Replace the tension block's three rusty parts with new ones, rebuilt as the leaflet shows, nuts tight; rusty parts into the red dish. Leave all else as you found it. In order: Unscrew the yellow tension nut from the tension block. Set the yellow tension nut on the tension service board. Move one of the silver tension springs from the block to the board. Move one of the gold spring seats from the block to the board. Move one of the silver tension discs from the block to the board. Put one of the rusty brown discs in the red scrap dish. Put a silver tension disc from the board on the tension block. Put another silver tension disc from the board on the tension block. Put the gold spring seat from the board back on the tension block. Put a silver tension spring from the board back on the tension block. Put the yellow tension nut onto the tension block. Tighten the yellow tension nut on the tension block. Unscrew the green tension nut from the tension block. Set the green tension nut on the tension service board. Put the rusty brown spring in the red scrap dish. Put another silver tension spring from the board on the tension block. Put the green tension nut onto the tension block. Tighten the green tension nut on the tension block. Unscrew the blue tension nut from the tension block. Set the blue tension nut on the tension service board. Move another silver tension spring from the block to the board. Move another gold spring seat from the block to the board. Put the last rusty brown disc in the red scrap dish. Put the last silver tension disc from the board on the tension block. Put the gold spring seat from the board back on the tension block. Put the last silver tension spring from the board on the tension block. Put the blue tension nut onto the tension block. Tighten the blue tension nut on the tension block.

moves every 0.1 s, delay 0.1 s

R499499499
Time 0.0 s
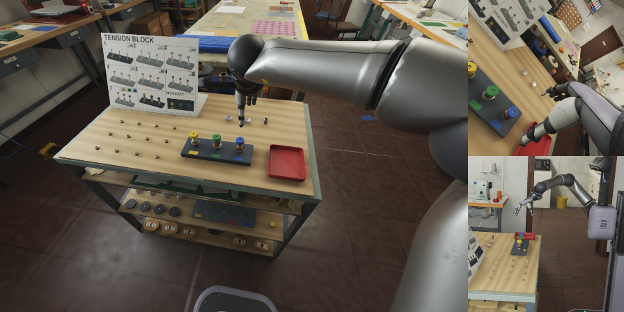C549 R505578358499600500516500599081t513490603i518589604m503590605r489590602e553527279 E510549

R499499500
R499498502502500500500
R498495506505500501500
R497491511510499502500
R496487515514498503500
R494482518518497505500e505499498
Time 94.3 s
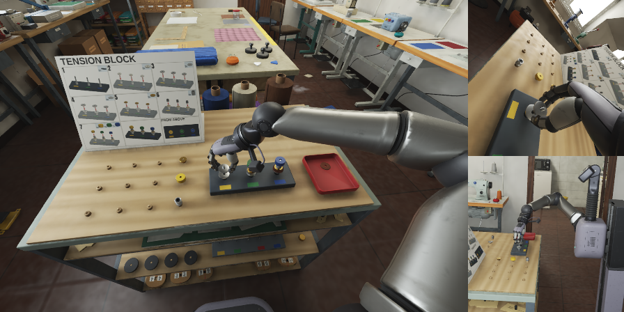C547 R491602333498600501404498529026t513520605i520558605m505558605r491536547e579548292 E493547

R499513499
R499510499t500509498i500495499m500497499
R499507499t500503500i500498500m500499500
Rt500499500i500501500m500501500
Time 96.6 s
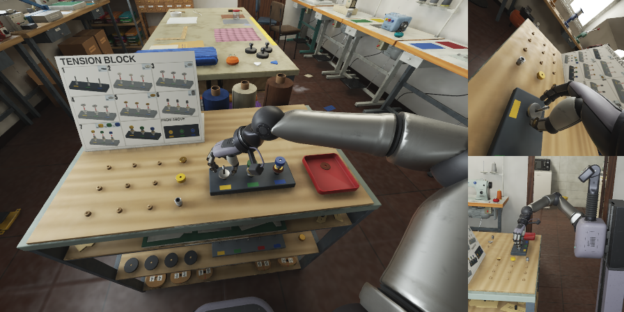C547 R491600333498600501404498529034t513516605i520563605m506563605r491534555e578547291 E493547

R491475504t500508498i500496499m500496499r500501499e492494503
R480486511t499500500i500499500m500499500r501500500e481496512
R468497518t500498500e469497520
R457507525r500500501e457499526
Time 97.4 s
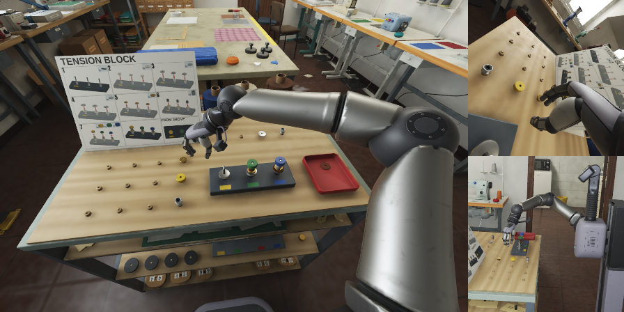C547 R469600346499600500404499529032t513517604i520562605m506562605r492534556e556547303 E493547

R461523521
R470522517
R478519512
R487515507
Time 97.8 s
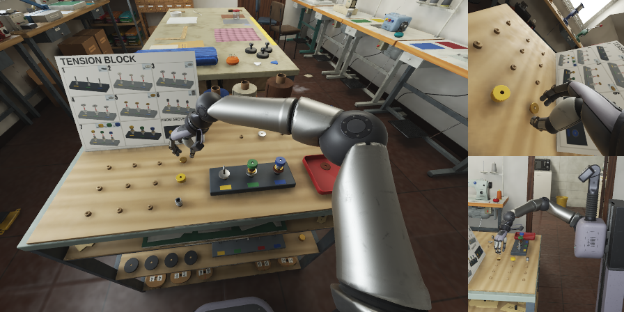C547 R458608353498600500404499529032t513517604i520562605m506562605r491534556e543553308 E493547

R493511504
hold
hold
R499500499
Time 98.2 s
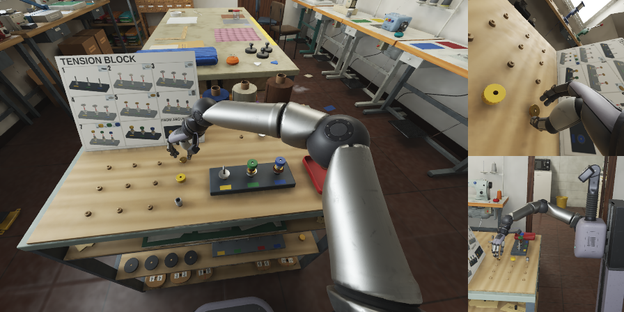C547 R456611354498600500404498529032t513517604i520562605m506562605r491534556e541555309 E493547

hold
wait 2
R500504499
R500507499
R500510499
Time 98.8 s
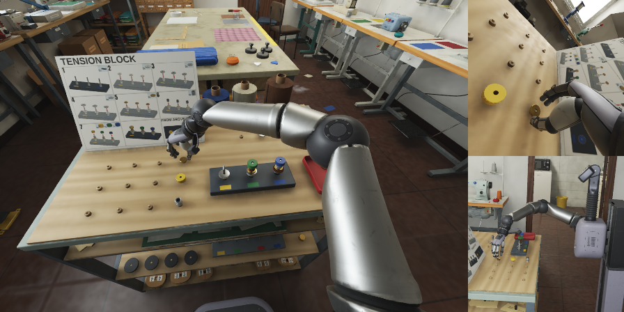C547 R456612354498600500404498529032t513517604i520562605m506562605r491534556e541555309 E493547

R500509499
R499507499
R499504499
hold
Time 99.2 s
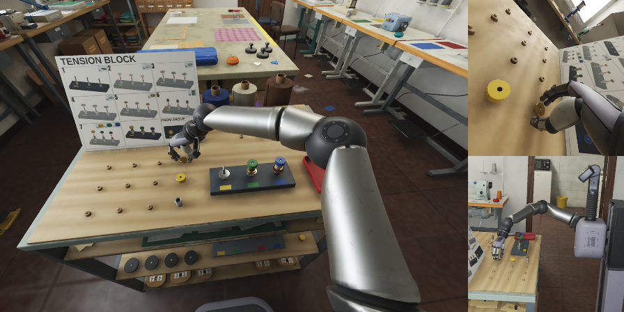C547 R456615354498600500404498529032t513517604i520562605m506562605r491534556e541556309 E493547

hold
Rt500504500i500496500m500496500
Rt500505500i500495500m500495500
Rt500505500i500495500
Rt500504500i500495500m500495500
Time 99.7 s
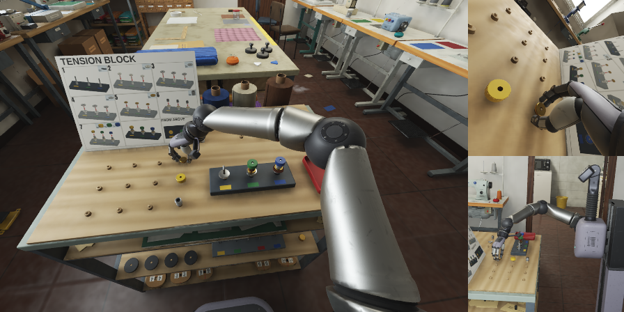C547 R456615354498600500404498529024t513521604i520557605m506557605r491534556e541556310 E493547

Rt500504500i500495500m500495500
Rt499500500i500499500m499500500
Rt500504499i499499499m500499499r500500499
Rt501509498i499497499m500498499r500500497
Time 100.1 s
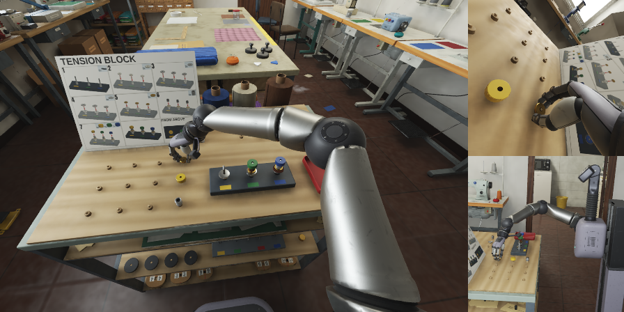C547 R456615354498600500404498529020t512522605i520555605m505555605r491534556e541556309 E493547

Rt501511497i499496499m500496498
hold
R500498499t501510497i499494498m499494498r500500498
R500496499r500500498
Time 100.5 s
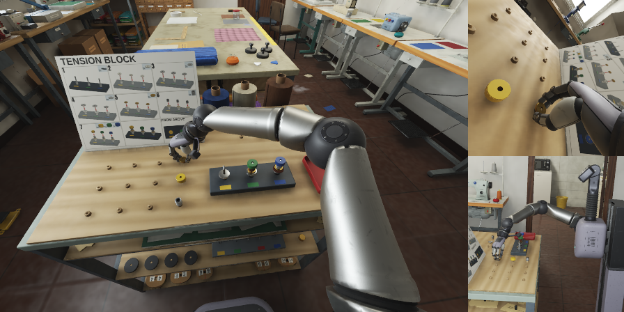C547 R456615354498600500404498529017t513525604i520555605m505555605r492534553e541556309 E493547

R500494499t501509498r500500498
R500492499r500500498
R500490499
R503485497t500510497i500495499r500501498
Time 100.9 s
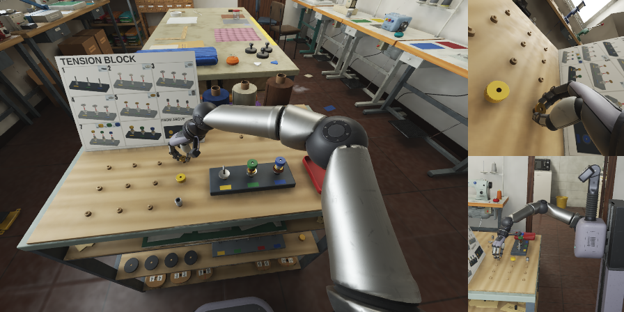C547 R456612354498600500404498529017t513524604i519554605m504554604r492534550e541555309 E493547

R508479494e511491496
R519472488e524486492
R530468481r500501498
R540468475
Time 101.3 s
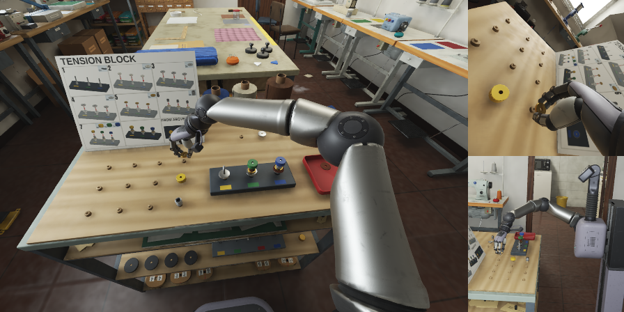C547 R462605351498600501404498529017t513525604i520554605m504554605r491535548e548551307 E493547

R545471471
R548476470
R548480470
R544485472
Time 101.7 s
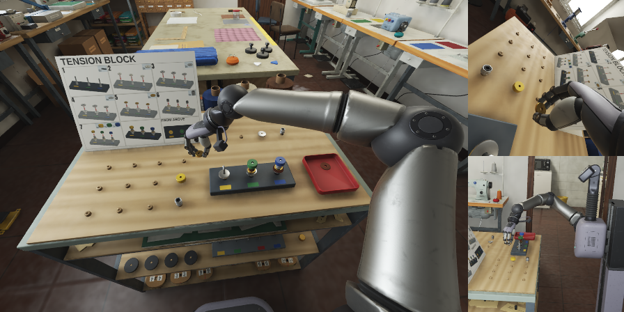C547 R478596341498600501404498529017t513525604i520554605m504554605r491536547e565545298 E493547

R538491475e540503477
R531498480
R523503485
R514507491
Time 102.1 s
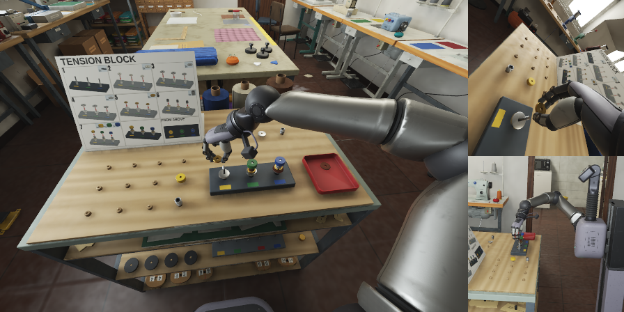C547 R490594334498600501404498529017t513525604i520554605m504554605r491536547e577546292 E493547

R506508495
hold
hold
hold
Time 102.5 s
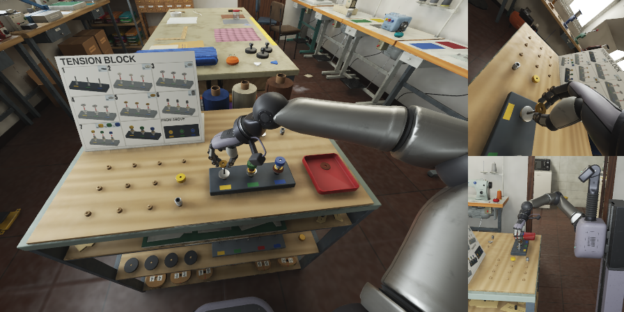C547 R491596333498600501404498529017t513525604i520554605m504554605r491536547e579547291 E493547

hold
R500501499
R500502499
R500503499
R499503500
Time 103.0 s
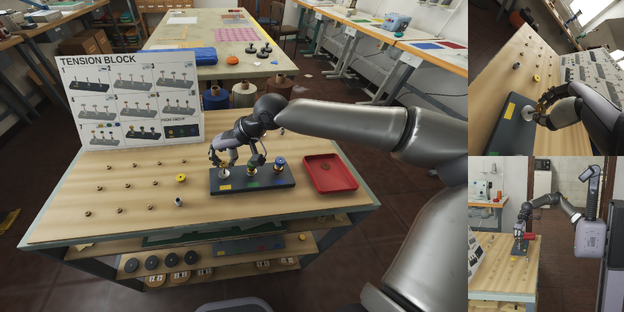C547 R492597333498600500404498529017t513525604i520554605m504554605r491536547e579547291 E493547

R499503500
R499503500
R499502499
hold
